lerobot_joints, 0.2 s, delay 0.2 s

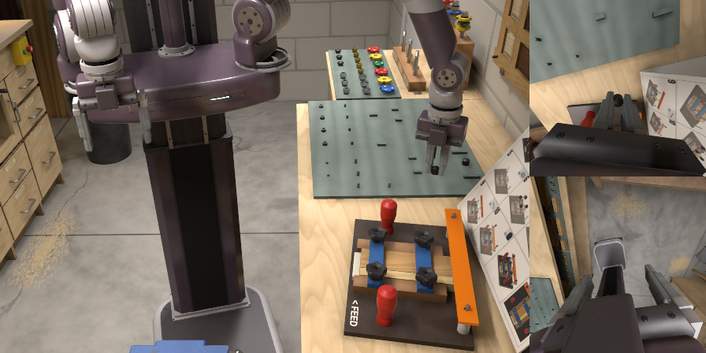R joints -11 -12 36 115 0 41 11, 321 -138 1162, 0 0 -100, 0 -100 0, 94. L joints 52 37 32 83 -1 27 -91, 314 513 981, -1 0 -100, 64 77 0, 17. Torso joints 858. Base. Camera 1235 -43 1630, -83 16 -54, 21 98 -4
{"right_j1.pos": -10.8, "right_j2.pos": -12.4, "right_j3.pos": 36.3, "right_j4.pos": 115.3, "right_j5.pos": -0.1, "right_j6.pos": 40.8, "right_j7.pos": 10.9, "right_grip.pos": 100, "left_j1.pos": 51.7, "left_j2.pos": 37.2, "left_j3.pos": 32.5, "left_j4.pos": 83.3, "left_j5.pos": -1.0, "left_j6.pos": 27.2, "left_j7.pos": -90.6, "left_grip.pos": 18, "t1.pos": 858.1, "forward.pos": 0.0, "left.pos": 0.0, "turn_left.pos": 0.0}

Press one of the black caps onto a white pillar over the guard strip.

{"right_j1.pos": -10.8, "right_j2.pos": -12.4, "right_j3.pos": 36.3, "right_j4.pos": 115.3, "right_j5.pos": -0.1, "right_j6.pos": 40.9, "right_j7.pos": 10.9, "right_grip.pos": 100, "left_j1.pos": 42.9, "left_j2.pos": 48.6, "left_j3.pos": 26.2, "left_j4.pos": 69.9, "left_j5.pos": 0.0, "left_j6.pos": 34.8, "left_j7.pos": -81.5, "left_grip.pos": 0, "t1.pos": 858.1, "forward.pos": 0.2, "left.pos": -0.1, "turn_left.pos": 0.0}
